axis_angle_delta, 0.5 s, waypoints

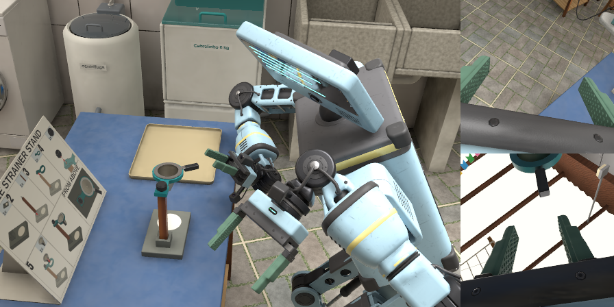R 415 -69 190, 73 34 59, -44 90 3, 50. L 338 487 390, 62 54 -56, 65 -76 -1, 110. Base. Camera 340 1121 1091, 2 -80 -59, -100 -5 3

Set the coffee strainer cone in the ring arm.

right position: 3.0 -7.6 0.1; rotation: 0.94 -0.29 0.19 0.4
left position: 0.0 0.0 0.0
base: 0.0 0.0 0.0
